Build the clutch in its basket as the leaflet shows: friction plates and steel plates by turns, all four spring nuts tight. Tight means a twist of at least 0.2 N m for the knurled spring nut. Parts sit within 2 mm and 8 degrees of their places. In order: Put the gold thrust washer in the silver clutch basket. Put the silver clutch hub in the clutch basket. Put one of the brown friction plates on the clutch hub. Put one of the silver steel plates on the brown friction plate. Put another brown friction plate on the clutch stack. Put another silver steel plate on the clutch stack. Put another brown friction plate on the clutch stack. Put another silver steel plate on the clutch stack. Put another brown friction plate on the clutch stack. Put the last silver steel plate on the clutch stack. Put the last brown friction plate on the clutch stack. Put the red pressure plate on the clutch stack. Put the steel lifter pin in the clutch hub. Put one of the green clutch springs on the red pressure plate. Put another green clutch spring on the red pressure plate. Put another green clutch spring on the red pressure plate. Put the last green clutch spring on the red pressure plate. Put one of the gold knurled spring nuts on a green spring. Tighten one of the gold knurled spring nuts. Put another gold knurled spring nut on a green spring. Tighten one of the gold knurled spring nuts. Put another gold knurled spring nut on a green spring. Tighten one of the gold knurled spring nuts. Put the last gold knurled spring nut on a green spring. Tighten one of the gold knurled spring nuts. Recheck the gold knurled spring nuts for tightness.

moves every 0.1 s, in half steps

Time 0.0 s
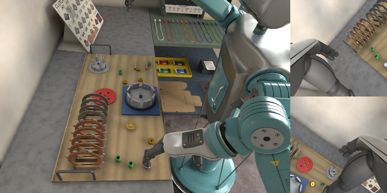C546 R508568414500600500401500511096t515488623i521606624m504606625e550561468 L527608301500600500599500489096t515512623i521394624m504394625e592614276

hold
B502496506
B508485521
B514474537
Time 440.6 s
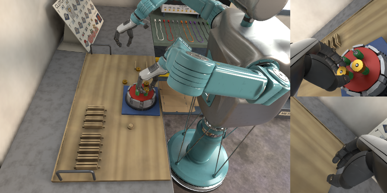C546 R485646484500600500400500495026t515526625i524568625m506567625e555591543 L515648403499600498595501530015t517469624i525438625m506439624e534575342

L500500500500612500500e540500391
L500500500499614498500
L501500502499606498500e544506418
L501498502500568500500
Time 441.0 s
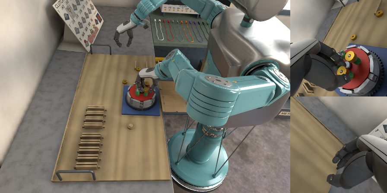C546 R485646484500600500400500495026t515526625i524568625m506567625e555591543 L514648402498600498584500446014t519468624i525437625m505440624e543576322

Lt498471487i496517494
L500498503502506499500
hold
hold
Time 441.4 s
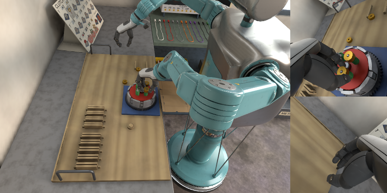C546 R485646484500600500400500495026t515526625i524568625m506567625e555591543 L514648402499600499581501442015t519468624i524437625m505440625e545576320

Lt498478492i498513496m500509496
Lt499492498i499505499m500503499
Lt500501500i500499500m500499500
Lt500501500i500499500m500499500
Lt500501500i500498500m500498500
Lt500501500i500498500m500498500
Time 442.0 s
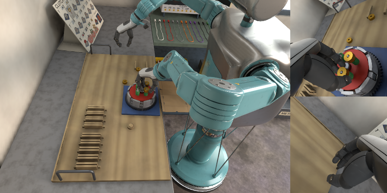C546 R485646484500600500400500495026t515526625i524568625m506567625e555591543 L514648403499600499581501442020t519471624i524435626m505437625e545576320

Lt500502500i500497500m500497500
Lt500502499i500499499
hold
Lt498501500m501499500
Lm501498500
Lt497500500
Lt498500500
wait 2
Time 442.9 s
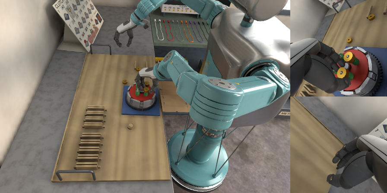C546 R485646484500600500400500495026t515526625i524568625m506567625e555591543 L514648403499600499581501442025t516474624i524434625m506433625e545576320

L502502499500462500500
L502502499500424500500e468496556
L498500501501410502500
L497502500500408503500
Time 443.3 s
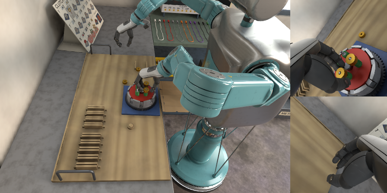C546 R485646485500600500400500495026t515526625i524568625m506567625e555591543 L515648403499600499598501481025t516474624i524434625m507433625e540575329

L499504496500408500500i500499501e466498586
L500504497500414500500
L501500502498446501500
L501500502500480500500
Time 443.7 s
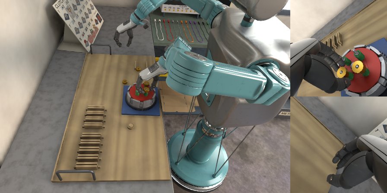C546 R485646485500600500400500495026t515526625i524568625m506567625e555591543 L515648403499600499593502537026t516474624i524432626m506433625e534576344

hold
Lt499498500i500504499m500502500
Lt499496500i500506499m500504500
Li500505500m500504500
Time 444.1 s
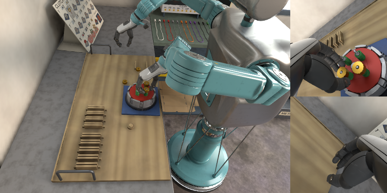C546 R485646484500600500400500495026t515526625i524568625m506567625e555591543 L515648403499600499592501538022t515472624i524436625m506435625e534576344

Lt500496500i500499500m500504500
Lt501500500i499500500m501500500
Lt501488497i499506498m500505498
Lt502479493i499511497m499509496
Lt502481494i499509497
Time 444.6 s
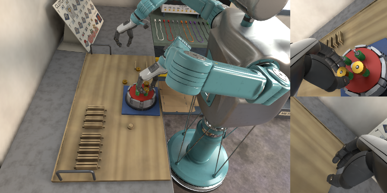C546 R485646484500600500400500495026t515526625i524568625m506567625e555591543 L515648403499600499592501538017t515470624i524437625m506438625e534576344

L500500500500506500500t502479493i498510497m500509496
L500500500500538500500i498510497
L498500501499570498500t503479493i498511497m500509497e521494437
L500500500499588498500t502479493
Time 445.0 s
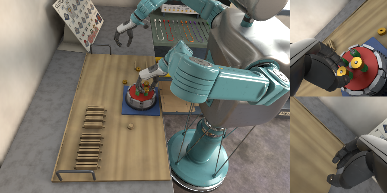C546 R485646484500600500400500495026t515526625i524568625m506567625e555591543 L515648402499600498600501504016t518469624i523437625m506439624e536575338

L500500500499592498500e536504414
L501500502500592500500t497477491i499514495m500509496
L501500502500584500500t496474489i498516494m500510495e537502437
L500500503500554500500t495471488i498517494m500511495
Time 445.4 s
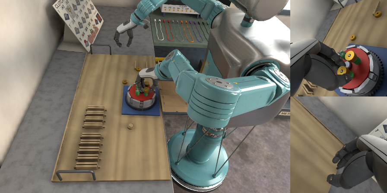C546 R485646484500600500400500495026t515526625i524568625m506567625e555591543 L514648402498600498584501446014t521468624i524436625m505440624e544576321

Lt495472488
L501498502502504499500t494472488
Lm500510495
hold
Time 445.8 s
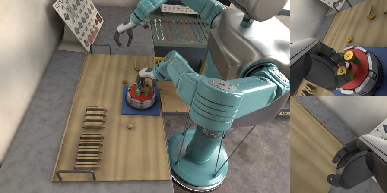C546 R485646484500600500400500495026t515526625i524568625m506567625e555591543 L514648402499600499582501442014t520468624i524437625m505440624e545576320

Lt497479492i498513496m500508496
Lt498492498i499504499m500503499
Lt500501500i500499500m500499500
Lt500501500i500499500m500499500
Lt500501500i500498500m500498500
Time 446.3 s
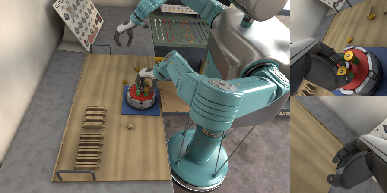C546 R485646484500600500400500495026t515526625i524568625m506567625e555591543 L514648402499600499581501442018t521470624i524435626m505439625e545576320

Lt499502500i500498500m500498500
Lt499502500i500497500m500497500
Li500499500
hold
Lt498501500m501498500
Lt497501500
Lt496501500
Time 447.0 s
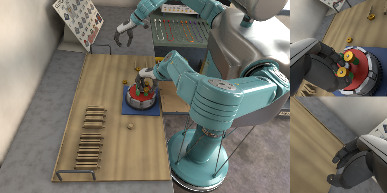C546 R485646484500600500400500495026t515526625i524568625m506567625e555591543 L514648403499600499581501442024t518473624i524433626m506434625e545576320

Lm500499500
L500502500500494500500
L500502500500458500500
L501500502500420500500t499500500e465494559
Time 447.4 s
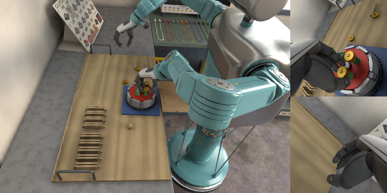C546 R485646484500600500400500495026t515526625i524568625m506567625e555591543 L514648402499600499585500447025t516473624i524433626m506433625e543576322

L500500503501400502500
Re500498500 L499502498501396502500e458494598
L498504494500394500500m500499501
L499502498500402500500
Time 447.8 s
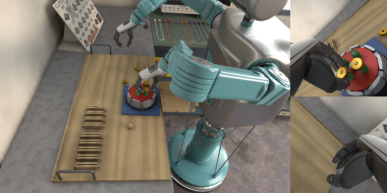C546 R484646484500600500400500495026t515526625i524568625m506567625e555590543 L514648402499600499597501525025t515473624i524433626m506433625e535575340

L501500502498438501500
hold
hold
Lt500497500i500504500m500504500
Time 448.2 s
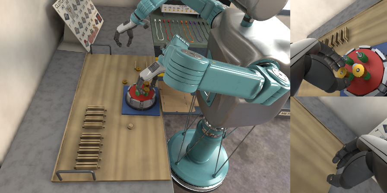C546 R485646484500600500400500495026t515526625i524568625m506567625e555590543 L514648402498600499586502551026t515473624i524433626m506433626e533577348

Lt500495500i500506500m500506500
Li500506500m500506500
Lt500501500i499506500m500506500
Lt501494498i499504498m500503498
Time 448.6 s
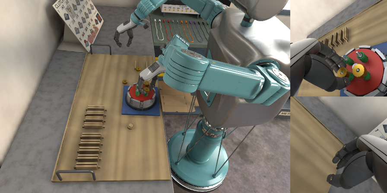C546 R485646484500600500400500495026t515526625i524568625m506567625e555590543 L514648402498600498586502550019t515473625i524438626m507439626e533577348

Lt502481494i498509497m499508496
Lt503469488i498513494m499512493
Lt504467487i497515494m499514493
L500500500500506500500i497516494
L500500500500542500500t503469487e511488466
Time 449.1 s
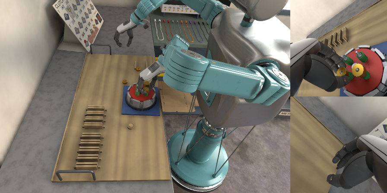C546 R485646484500600500400500495026t515526625i524568625m506567625e555590543 L515648403499600498587502549015t515469624i524439625m506439625e533577347

L500500500499580498500
L500500500499600498500e531494408
L500500500500604497500
L501500502499604498500t497470487i497518493e543508406
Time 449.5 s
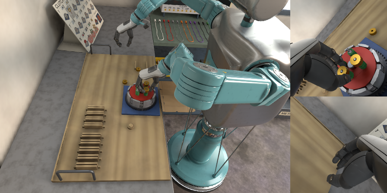C546 R485646484500600500400500495026t515526625i524568625m506567625e555590543 L514648402499600498599501485014t520468624i524437626m505442624e539576330

L501500502499598498500m500509496
L501498504500564500500
Lt494471487i496520492m501508496
hold
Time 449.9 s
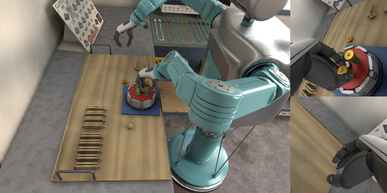C546 R485646484500600500400500495026t515526625i524568625m506567625e555590543 L514648402498600498582501442013t521468624i525436626m505443624e545577320

Lt493471487
L500500500500500500500
hold
Lt492471488m500508497
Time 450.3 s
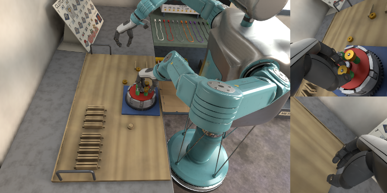C546 R485646484500600500400500495026t515526625i524568625m506567625e555590543 L514648402498600499582501443013t520468624i525436626m506443624e545577319

hold
L500500500
Lt492471488m500508496
hold
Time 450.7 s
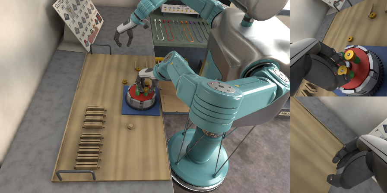C546 R485646484500600500400500495026t515526625i524568625m506567625e555590543 L514648402498600499582501443014t518468624i525437626m505442625e545577319

hold
Lt496473489i496519493
Lt496486495i498509497m500504498
Lt501500500i500499500m500501500
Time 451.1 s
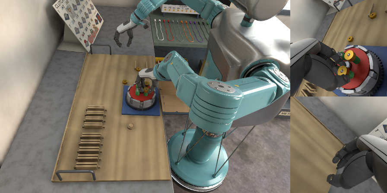C546 R485646484500600500400500495026t515526625i524568625m506567625e555590543 L514648402498600498582501443014t517469624i525436626m505442625e545577319

Lt500501500m500499500
Lt500501500i500499500m500498500
Lt499501500i500498500m500497500
Lt499503500i500497500m500496500
Lt498504500i499497500m501492501
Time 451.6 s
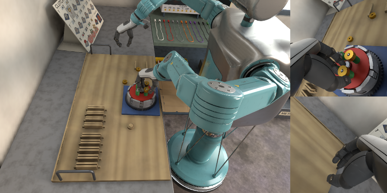C546 R485646484500600500400500495026t515526625i524568625m506567625e555590543 L514648402498600498582501442020t518472624i525433626m505441624e545577319

Lt498503500i499499499m501490501
Lt498501500i499501499m502489501
hold
Lt499499500m501500500
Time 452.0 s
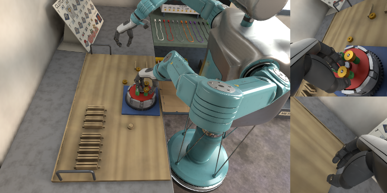C546 R485646484500600500400500495026t515526625i524568625m506567625e555590543 L514648402498600498582501442028t516474624i524432625m507430625e545577319

Lm500503500
hold
hold
L503500503502458499500
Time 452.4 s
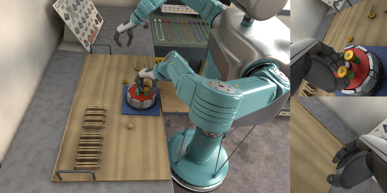C546 R485646484500600500400500495026t515526625i524568625m506567625e555590543 L514648402498600498582501442026t515473624i524433625m507432625e545577319

L504500505502416499500e462498561
L501500504501398502500
L499502498500396503500m499501500e457494596
L498504494500396500500
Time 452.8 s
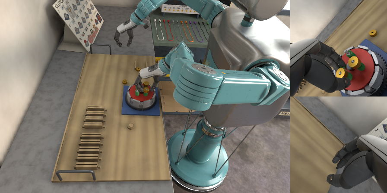C546 R485646485500600500400500495026t515526625i524568625m506567625e555590543 L515648403499600499600501506026t515473624i524433625m507433625e536577335

L499502498500402500500e472504589
L501500502498438501500
L501500502498478501500
hold
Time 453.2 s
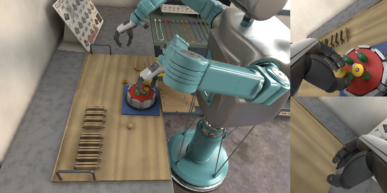C546 R485646485500600500400500495026t515526625i524568625m506567625e555590543 L515648403498600499586502551025t515473624i524433625m506433625e533577347

Lt500497500i500502500m500502500
Lt500495500i500504500m500505500
Lt500495500i500504500
Lt500501500i500504500m500505500
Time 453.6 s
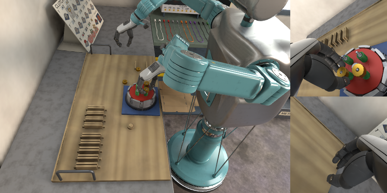C546 R485646484500600500400500495026t515526625i524568625m506567625e555590543 L515648403499600499586502550020t515471625i524436625m506437625e533577347

Lt500501500i500504500m500499500
Lt501487497i499504499m500505498
Lt503474491i498509497m500510495
Lt503470489i498511496m499513495
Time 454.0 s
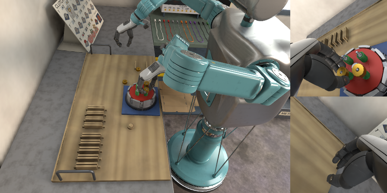C546 R485646484500600500400500495026t515526625i524568625m506567625e555590543 L515648403499600499586502550017t515469624i524437625m506438625e533577347

L500500500500506500500i498512495m499512494
L500500500500542500500t503472489i498513495m499514494
L499500498499580498500e522492428
L499500498499600498500t502471488i498514495
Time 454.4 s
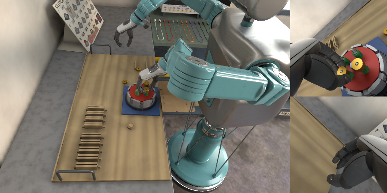C546 R485646484500600500400500495026t515526625i524568625m506567625e555590543 L515648402499600498599501514015t521469624i524437625m505441624e535577340

L498500501499604498500t499468486i497516494e539502402
L500500503499604498500t495469486
L501498504502598499500t493470487i497517494m501508496e544504424
L501498504502562499500t491471487i498519494
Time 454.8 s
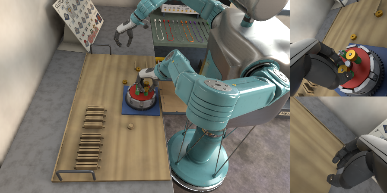C546 R484646484500600500400500495026t515526625i524568625m506567625e555590543 L514648402499600499584500446012t526466624i523435625m505444623e543577321

L502498506500524500500t488471487i498520493m501505497
L502498506500506500500
Lt487471487
L501500502500500500500
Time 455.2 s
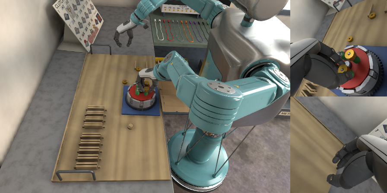C546 R484646484500600500400500495026t515526625i524568625m506567625e555590543 L514648402498600498582501442012t525466624i524435626m506444623e545577319

Lt486471487i497520493
hold
Lt485471487
L500500500500500500500
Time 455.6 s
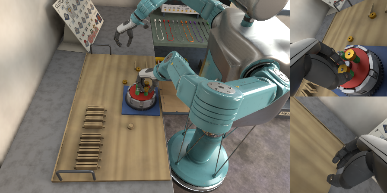C546 R485646484500600500400500495026t515526625i524568625m506567625e555590543 L514648402498600498582501443012t517466624i524434626m506444623e545577319

Lt485471486m500506497
Lt501477490i497522492m500505499
Lt514481492i497517494m499509496
Lt514487494m499509496
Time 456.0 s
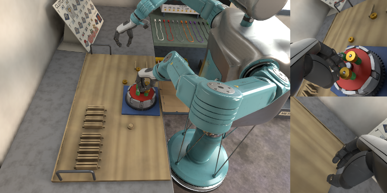C546 R484646485500600500400500495026t515526625i524568625m506567625e555590543 L513648402497600499582502442000t504450617i524441624m507444624e545578319

Li497515495
hold
Lt511491494i498514495m499510495
Lt508501499i498507497m499503498
Lt508518504i499497499m500493501
Lt506526506i500492500m500487503
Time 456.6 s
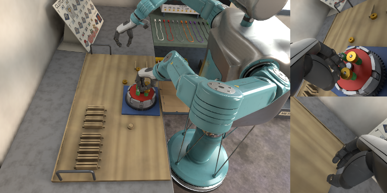C546 R484646484500600500400500495026t515526625i524568625m506567625e555590543 L513648402496600499581502442000t508451615i524439625m507441624e545577319

Lt507528508i500492501m500487503
Lt508527508i500493501m500488502
Lt510520506i500498500
Lt505507503m500500499
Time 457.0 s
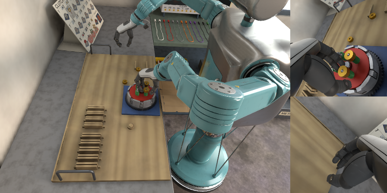C546 R485646484500600500400500495026t515526625i524568625m506567625e555590543 L514648402497600499582501442035t517481624i524432625m507429626e545577319

Lt500497501m500502500
Lt498494500m500503499
Lt498494499
hold
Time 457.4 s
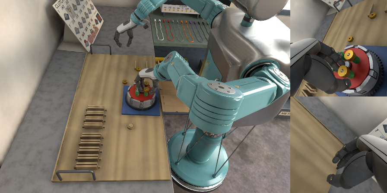C546 R485646484500600500400500495026t515526625i524568625m506567625e555590543 L514648402498600498582501443027t515475624i524433625m507432625e545577319

hold
R500500500500502500500 Lt500499501
hold
hold
R503500500 Lt500499500
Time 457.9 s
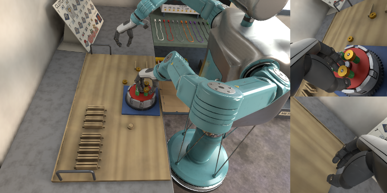C546 R485646484500600500400500496026t515526625i524568625m506567625e555590543 L514648402498600498582501443027t515474625i524433625m507432625e545577319

R503500500501500502500
hold
hold
L501494504500496500500
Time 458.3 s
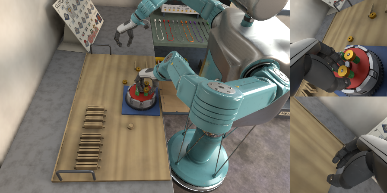C546 R485646484500600500400500496026t515526625i524568625m506567625e555590543 L514648402498600498582501443026t515473625i524433625m507432625e545577319

L501488507500492497500
L498478510500486497500
L491470515500480500500t500503500i500497500m500498500
L479470532500482500500t500506500i500494500m500495500
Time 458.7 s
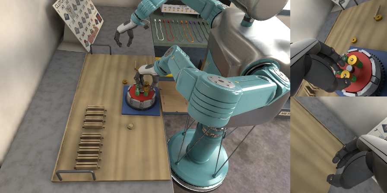C546 R485646484500600500400500496026t515526625i524568625m506567625e555590543 L513644404499600499587500451027t515474625i524432625m507432625e544575322

L468474549502488499500
R498500501 L455486565e470490568
L446500574502500499500e466502576
L446518577e465518574
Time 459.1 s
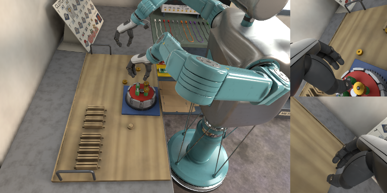C546 R485646485500600500400500496026t515526625i524568625m506567625e555590543 L504641417500600499590499456037t515479625i524427625m507427625e537573336

L450536571502504499500e467530578
L455554565
L458566559
L465570552501502502500
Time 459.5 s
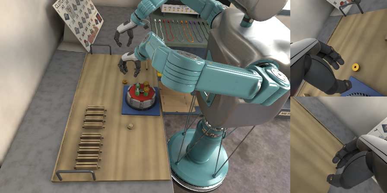C546 R485646485500600500400500496026t515526625i524568625m506567625e555591543 L495651431502600499589498454037t515479625i524427625m507427625e531581351

L473568543
L481554528
L488536514
L495518507e501506507
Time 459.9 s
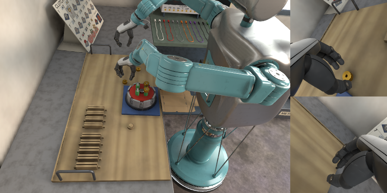C546 R485646485500600500400500496026t515526625i524568625m506567625e555591543 L490662438501600500589499454037t515479625i524427625m507427625e529590359

L498508501
hold
hold
L497504497
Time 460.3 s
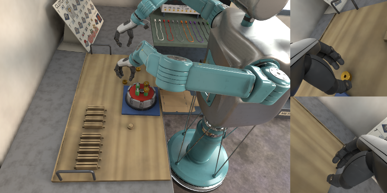C546 R485646485500600500400500496026t515526625i524568625m506567625e555590543 L490663438501600500589499454037t515479625i524427625m507427625e529590360

L496510495501500502500
L497518493
L497524493
L496522495
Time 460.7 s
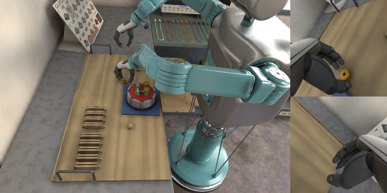C546 R485646485500600500400500496026t515526625i524568625m506567625e555590543 L489666437500600500589500454037t515479625i524427625m507427625e529592359

L499514498
L500506500
hold
hold
Lt500496500i500502500m500503500
